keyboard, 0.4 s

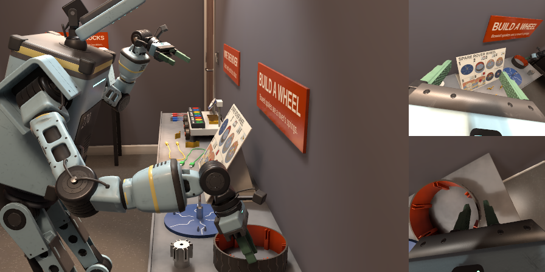R 111 551 945, 43 90 -6, -16 1 -99, 30. L -101 187 1844, 80 42 -44, -48 0 -88, 110. Camera 630, 0 27 96, 100 0 0

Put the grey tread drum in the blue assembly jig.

R> f35 x3
